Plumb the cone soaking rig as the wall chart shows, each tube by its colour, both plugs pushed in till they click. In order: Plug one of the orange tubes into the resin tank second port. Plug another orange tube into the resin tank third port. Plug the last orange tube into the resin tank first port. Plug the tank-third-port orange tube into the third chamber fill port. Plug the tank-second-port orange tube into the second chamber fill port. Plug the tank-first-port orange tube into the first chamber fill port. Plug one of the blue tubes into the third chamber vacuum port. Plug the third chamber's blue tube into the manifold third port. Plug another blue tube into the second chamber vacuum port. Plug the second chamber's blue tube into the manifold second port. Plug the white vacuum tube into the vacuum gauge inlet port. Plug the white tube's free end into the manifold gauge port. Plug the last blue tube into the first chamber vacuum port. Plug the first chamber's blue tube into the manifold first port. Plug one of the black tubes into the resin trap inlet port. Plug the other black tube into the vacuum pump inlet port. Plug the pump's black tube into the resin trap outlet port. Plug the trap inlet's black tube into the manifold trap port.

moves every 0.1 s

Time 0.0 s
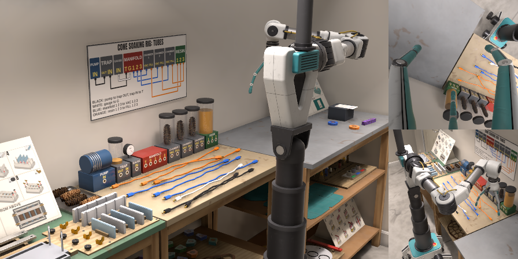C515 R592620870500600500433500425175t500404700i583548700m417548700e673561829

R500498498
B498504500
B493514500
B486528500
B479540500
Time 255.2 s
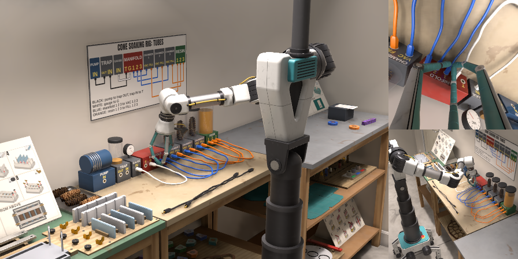C515 R466682796484598512438500422000t500488698i503501700m498503696e569602789

hold
hold
hold
Rt500526489i467481479m525484486
Rt500515495i483491490m511492495
R499498500500500500500t500502500i503503498m495502502
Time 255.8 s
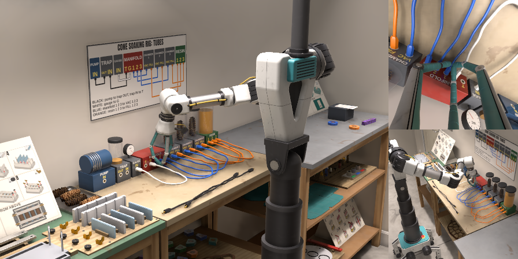C515 R466682796484598512438500422000t500487698i503501700m498503696e569602789

Rt500497501i511507500m489505504
Rt500496501i512506500m488505503
Rt500496501i510504501
Ri503501500m490502502
Rt500501500i499500500m490502502
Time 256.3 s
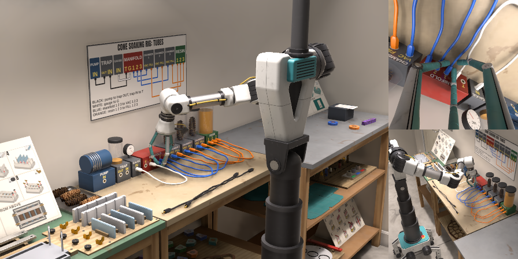C515 R466682796484598512438500421018t500483700i515509700m492507698e569602789

Rt500501500i498499500m489502503
Rm489502503
R499496499m488502503
R500491498m488502502
R503482494500498500500m488502502
R507472487500496500500m489502501
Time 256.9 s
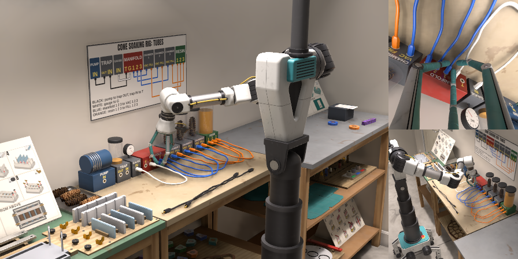C515 R467680795484598512439500421020t500484700i514508700m484508700e570601790

R512469475499489499500m494501501
R516473461499480498500m505499499
R517480450499473498500m508499499
R517486445499469497500
R516491443499468497500m503499499e504495504
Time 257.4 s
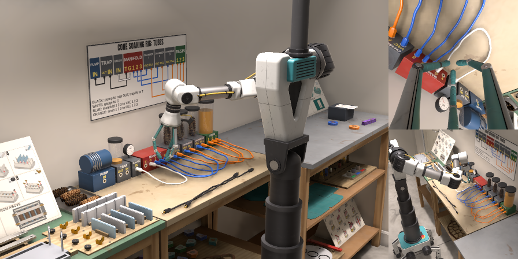C515 R473670779483598506464500407020t500484700i514508700m485509700e575598794

R516495443499468497500e501495503
R516498443499468498500
R516500443499467498500
R516501443500467497500
R515501442500468497500
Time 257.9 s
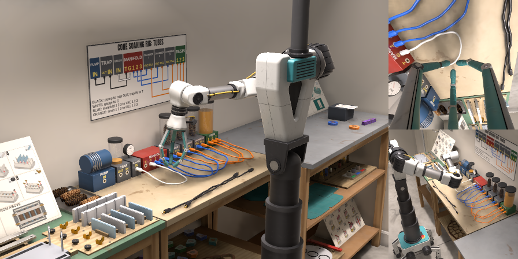C515 R480669755485599498512500401019t500484700i514508700m486508699e574597794

R515501442500468497500
R515500442500468498500
R515500443501467498500
R515500443501467498500
R515501443501468498500
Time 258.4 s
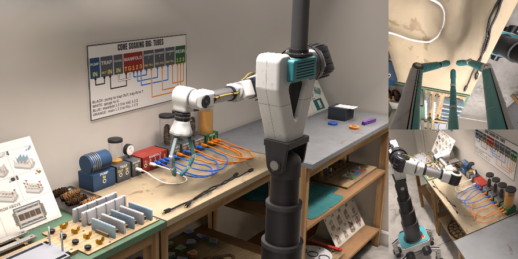C515 R487670730490599493558500418019t500484700i514508700m486508699e566598790

R515501442501468498500
R515501444501469498500
R513500449501471499500
R511500458501476499500
R509500467501482499500
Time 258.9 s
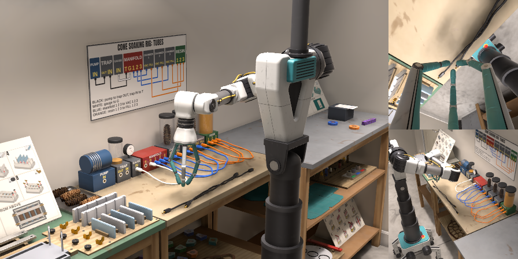C515 R493670709495600492586500448019t500484700i514508700m486508699e555598783

R506500477501488499500
R504500485500492500500
R502499491
R501499495500498500500
hold
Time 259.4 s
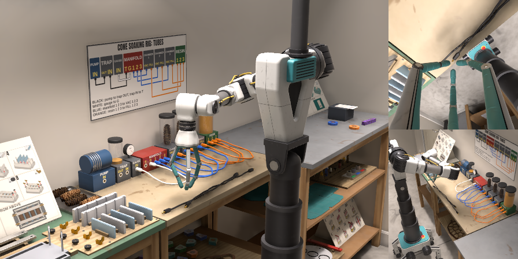C515 R495670701497600492593500463019t500484700i514508700m486508699e551598780

hold
hold
R505508503500502500500
R509518507500504500500
R514529510500505500500
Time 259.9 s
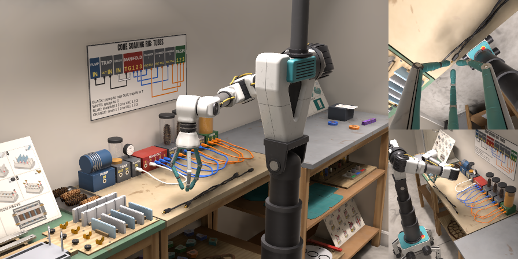C515 R496672701497600492592499462019t500484700i514508700m486508699e553600781

R514535510500505501500
R511533507
R506526503501502500500
R502517500
R500511499
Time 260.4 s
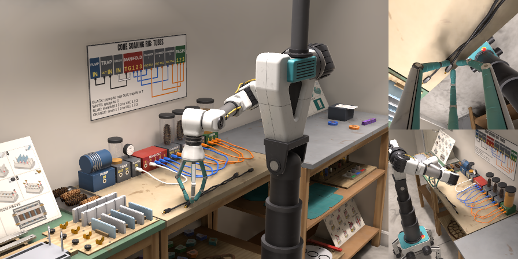C515 R500685705497600493590500457019t500484700i514508700m486508699e559606781

hold
hold
hold
hold
R501500500t500503500i497499500m502499500
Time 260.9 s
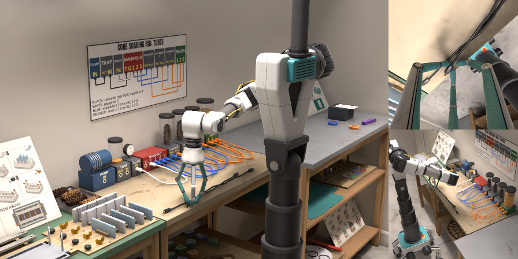C515 R500687705497600493590500457019t500484700i514508700m486508699e559607781

R501501501t500506500i496497500m504498500
Ri496497500m504498500
R501501499t500500499i496497500m499500500
Ri495497500m499500500
Ri495497500
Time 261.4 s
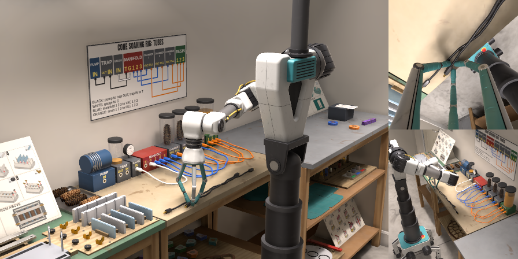C515 R501688706497600493590500457012t500486699i508504700m487508700e560607781

R500500499i495497500
Rt500500501i494497500
Ri494497499
R499499499i494496499
R499496498t500507497i492495496m507495497
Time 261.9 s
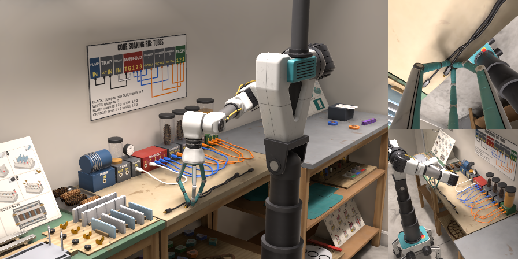C515 R501687706497600493590500457010t500485700i503502700m487508700e560607781

R499491499t500518493i479487489m521487491
R498479502500502501500t500529488i467481480m533481483
R494469507499505501500i467481480
R482466520498512501500t500519493i476486488m515491493
R468470533498521501500t500514495i482490491m508495497
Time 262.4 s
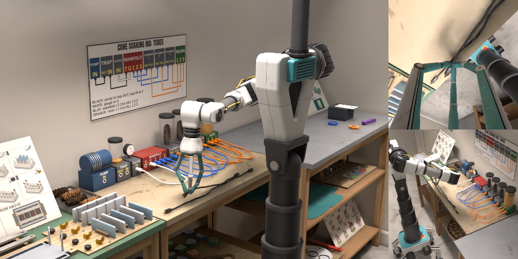C515 R497677710495600492586500449000t500488699i503501700m497502695e560603784

R460478541498528501500
R459485541498532501500
R463491538498534502500
R466495534499536502500
R469498531500537502500
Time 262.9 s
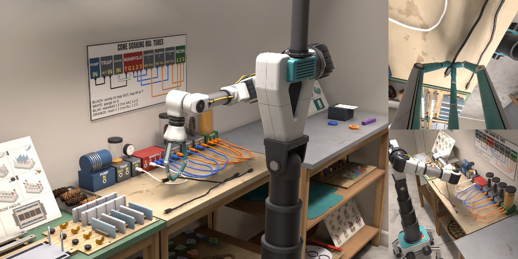C515 R480672727489599493551499414001t500487699i503502700m497503696e562600786

R470500528500537502500
R472502526500537503500
R474503524500537503500
R474503523500537503500
R474503523501537502500
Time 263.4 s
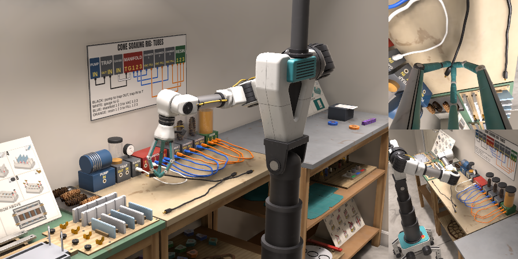C515 R467674740484599500498499400001t500488699i503502700m497503696e560604783

R474504524501537502500
R474504523501537502500
R472506525501537502500
R469508527502535502500
R469513527502527501500
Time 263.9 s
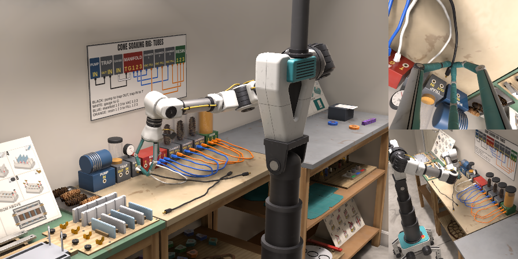C515 R456676750485598508450500413001t500488699i503502700m497503696e553607777

R470516524501517501500t500516494i479488490m511493496
R477514518501508501500t500519493i476486488m514490494
R484510513t500522492i472484485m518488492
R491506507t500520492i474486486m515490493
Rt500514495i481490491m508494497e497497499
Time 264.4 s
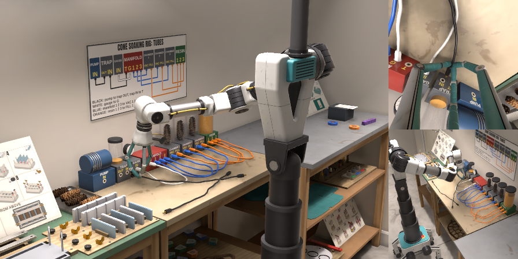C515 R447682759486598512437500422000t500488699i503502700m497503696e547607771

hold
R499499499
hold
hold
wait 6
R500497502
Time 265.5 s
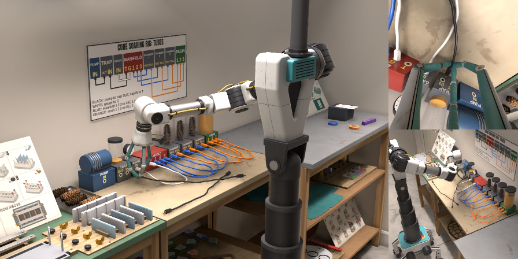C515 R446682759485598512438500422001t500488699i504502700m497503696e546606771

R498495505
R497495506
R496496505
R496498503
R495498502
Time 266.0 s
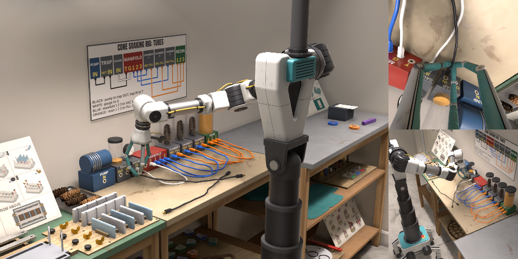C515 R445681762485598512438500422001t500488699i504502700m497503696e546605771

R496499501
R496499501
R497499499501503501500
R497498497502505503500
R496499496503507504500
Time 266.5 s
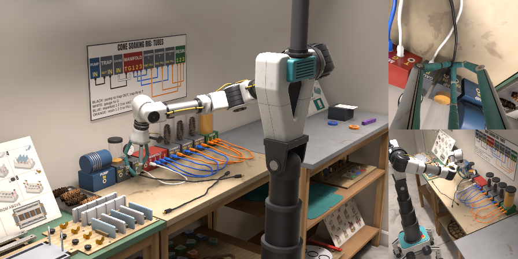C515 R443681762484598513435500424001t500487699i504502700m497503696e545605770

R495499496503507504500
R495499498t500516494i479488489m510493495
R495498501t500519493i475486488m514491494
R496499502501501500500t500522491i472484485m518489491
R497498502t500525490i469482482m521487489
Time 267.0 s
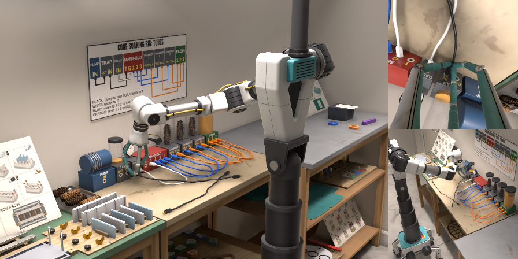C515 R441681762482597517431500428000t500488699i503501700m498503695e544606769

Rt500527488i465480479m524485487
Rt500530487i462479477m527483485
hold
hold
R496498503
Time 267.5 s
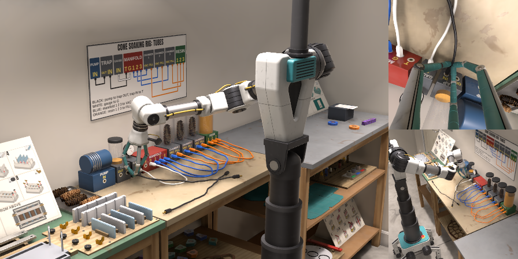C515 R441681762483597517431500428000t500488699i503501700m499502695e544606768

R494498505
R491498507
R490497508
R491497508501500501500t500530486
R493497506
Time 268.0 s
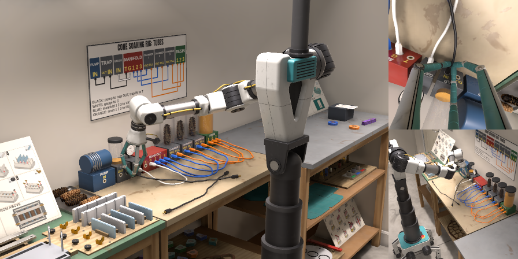C515 R440681763483597516431500428000t500488699i504501700m499502695e542605767

R498497502
R502498499
R503499497
R504499497
hold
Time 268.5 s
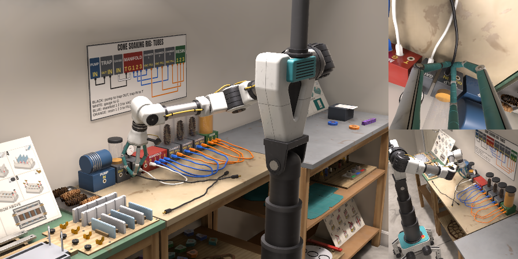C515 R441681763482597517431500428000t500488699i504501700m498502695e543606768

Rt500527489i466481480m522486488
Rt500519493i475486487m513492494
Rt500514495i481490491m507495497
hold
hold
Rt500513496i484491492m507495498
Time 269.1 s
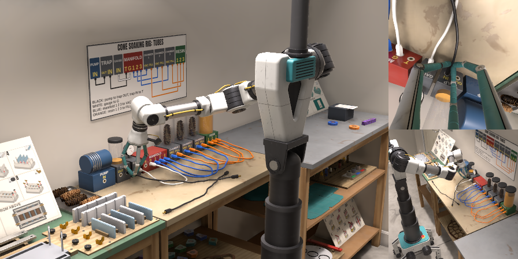C515 R441681763482597517431500428001t500488699i503502700m497503695e544606768

Rt500506498i494497496m500499501
Rt500499499i506504499m492504503
Rt500497500i510506500m490505504
Rt500496500i510506500m489505503
Ri506503501m491503503
Rt500499500i501501500m496501501
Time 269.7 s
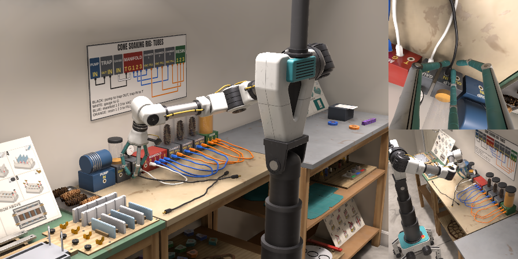C515 R441681762482597517431500428020t500484699i514508699m486508700e544606768

R500498499m499500500
R500496498
R501491497m500499500
R505484493500498500500t500501500i500499500
R509475487500496500500m501500500
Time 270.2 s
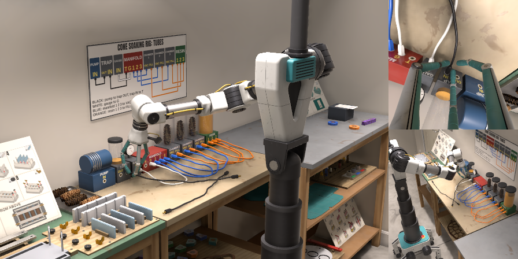C515 R441679762482597517431500428020t500484699i514508700m485508700e544605769

R514471477499490499500
R519473466499481498500e509491515
R522480456498474497500
R524487452498470497500
R524492450498469496500
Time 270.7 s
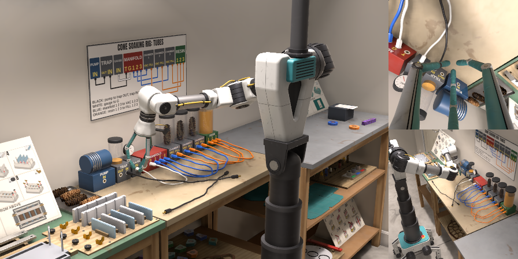C515 R449669747480597510454500411019t500484699i514508700m486508700e548603775

R523496450499469496500
R523498450499469496500
R522500449499469496500
R522501450500469496500
R522501449500468496500
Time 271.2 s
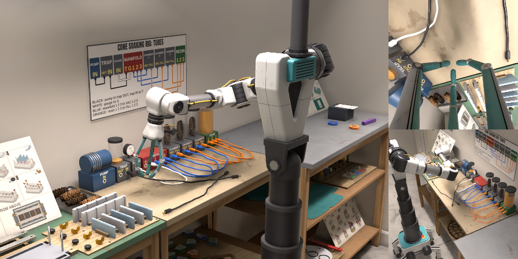C515 R459669725483599501499500400019t500484699i514508700m486508700e548603775

R522501450500468496500
R523501450500469496500
R522501449500469497500
R522502449501469497500
R521501451501470497500
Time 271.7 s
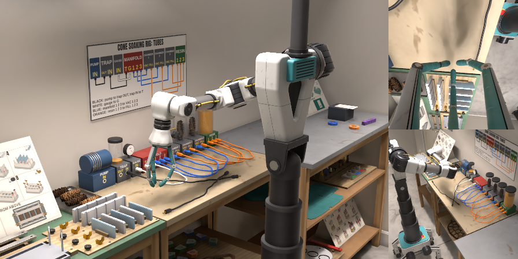C515 R469670704489599495545500411019t500484699i514508700m486508700e543602770

R520501455502473497500
R516500462502477498500
R512501471501482498500
R508500480501488499500
R506500487500493499500
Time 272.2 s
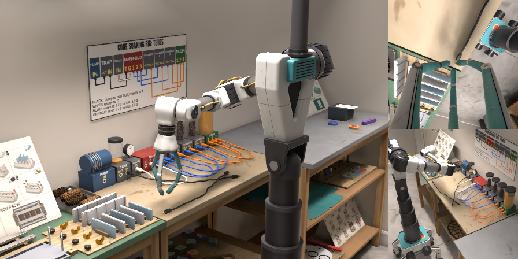C515 R476671689494600494571500430019t500484699i514508700m486508700e537601764

R504500492500496499500
hold
R501499498500499500500
R500499498
hold
hold
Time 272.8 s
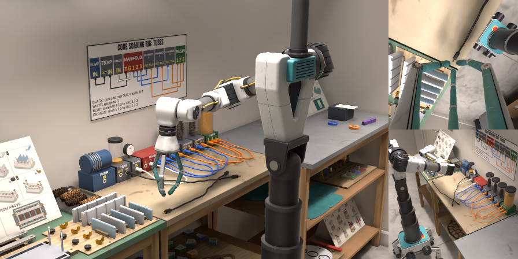C515 R477671687495600494574500433019t500484699i514508700m486508700e537601764

R506509502
R512518505
R517530508
R517535508500499500500
R513533506
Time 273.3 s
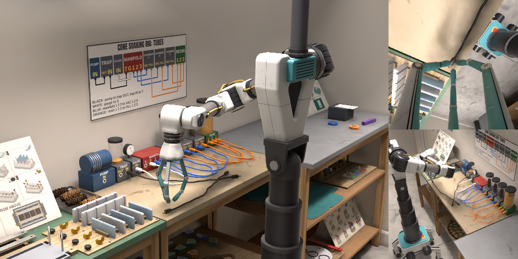C515 R482679689495600494574500433019t500484699i514508700m486508700e542605766

R507527503
R503518500
R501511499
R500505498
hold
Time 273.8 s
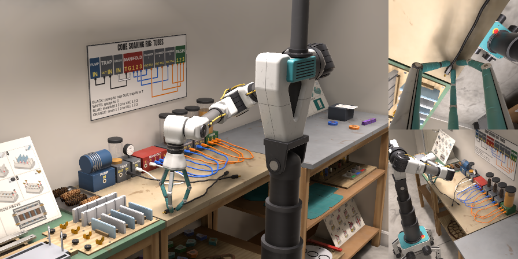C515 R484687690495600494575500433019t500484699i514508700m486508700e544609766

hold
hold
R501500500t500504500i495498500m505497500
R501501500
R501502500t500504500m505497500
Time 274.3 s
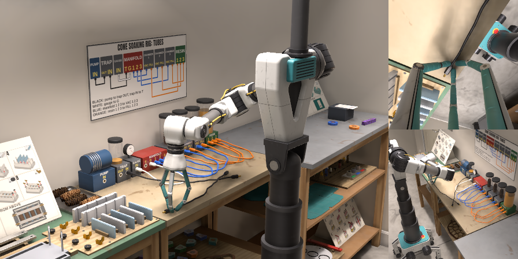C515 R484688690495600494575500433015t500486699i512507699m488507700e544609766

Rt500499500i496497500m506496499
Ri496498500m501498499
Ri496498500
Ri496498500
hold
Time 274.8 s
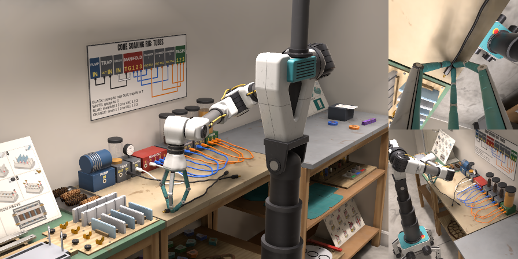C515 R484688690495600494575500433010t500486699i505503699m490507700e544609766

Ri497498500
R500500499i496498500
R500497499i496498500
R500493499i496497500
R499482498i499499499m502499499
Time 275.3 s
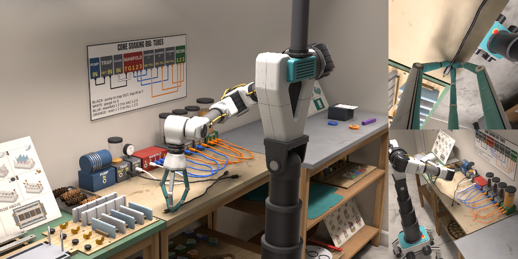C515 R484687691495600494575500433007t500485700i502502700m490506700e544609767

R495470496t500512496i486492493m515491494
R481461488500501501500t500523491i473484484m528484486
R466458481499503501500t500530487i464479477m535480480
R452463483499508501500t500523491i472484484m524486487
R444471493499514501500t500514495i482490491m513492494
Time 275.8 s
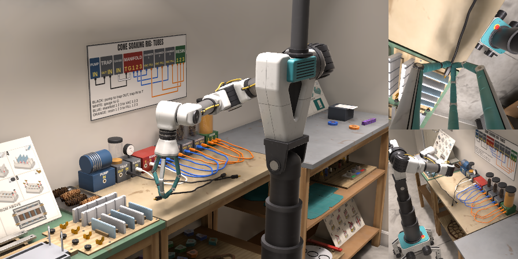C515 R477674687494600493573500432000t500487699i502501699m496503697e536602762

R443483510499521502500t500513496i483490492m512493495
R445491525499526502500t500514495i482490491m513492494
R448496535499529502500i481489491m514491494
R450498537499530503500t500498501i500501500m500500502
R454500535500532503500
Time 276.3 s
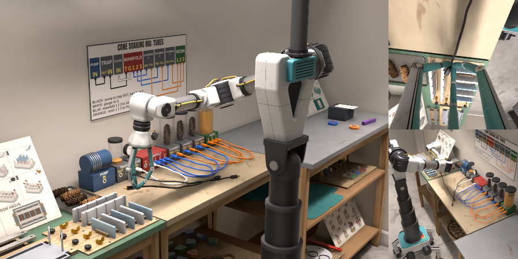C515 R450668696490599495542499409003t500486699i502501700m494504698e530599756

R457501532500534503500m502499501
R462502529500535502500i499500500m504497500
R465503527501536502500m505497500
R467504525501537502500m506497500e487495478
R468505523501537502500m507496499
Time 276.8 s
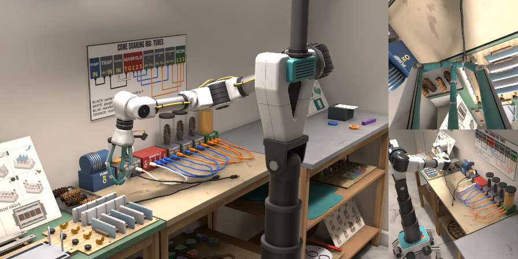C515 R433670710486599501490500400005t500485700i505501700m495503701e526598748

R470505524501537502500t500512496i484493493m515491492
R474507526501536502500t500503500i497500499m502499498
R487511529502529503500t500503501
R497509521502517502500t500502501
Rt500505500i497501499
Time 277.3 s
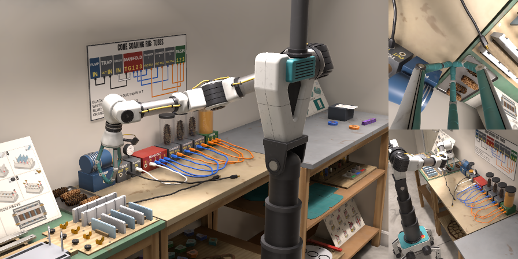C515 R423673722486599509446500416001t500490700i505501700m495502700e522597740

Rt500506500
Rt500506500
R501499499500500500500t500505498i491496497m508495497
Rt500505498
Rt500505498
Rt500505498i492496497
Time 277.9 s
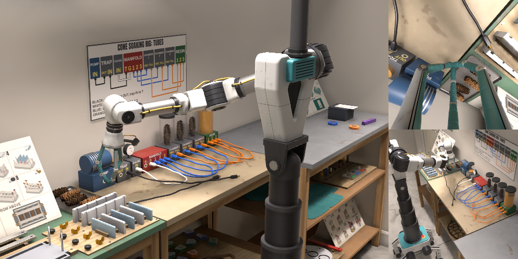C515 R424674722486599509445500417000t500494700i505502700m496503700e523597741

Rt500502498i496499497m504498497
Rt500495499i503503498m496502498
Rt500491500i508506499m491505499
Ri508505500
Ri506503501
hold
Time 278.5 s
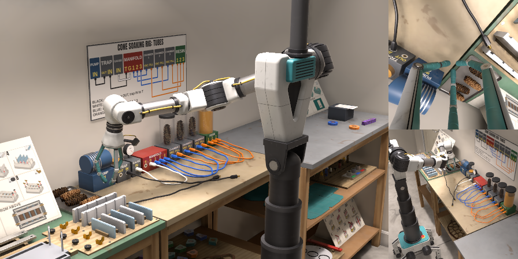C515 R424674722486599509445500417018t500485700i513508700m487508699e523597740

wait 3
R501498499
R502493498
R505488498500501500500
R512480500500504500500
R521475504500508500500
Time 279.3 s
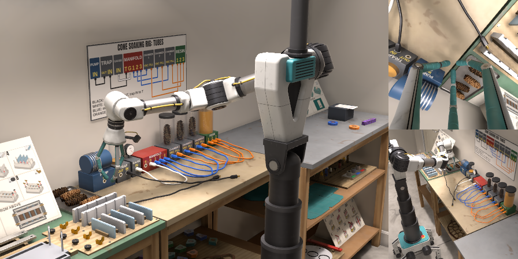C515 R426669722486599510443500418018t500485700i514508700m487508699e523597743

R534480513500516499500
R545489524499523499500
R552498531499529499500
R553501534499531499500
R553502534498531498500e536520533
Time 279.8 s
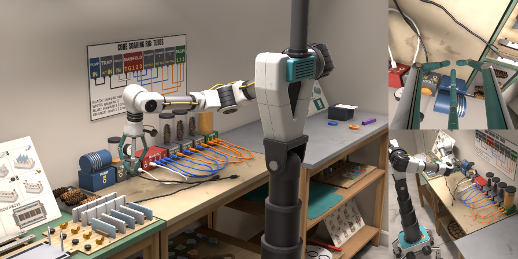C515 R446666734491599513417499444018t500485700i514508700m487508699e535604759

R553502534498531498500e537519531
R553503534498531498500e538512534
R553503534499531499500e539500540
R553503535499531499500e540491543
R553503535499531499500e541485543
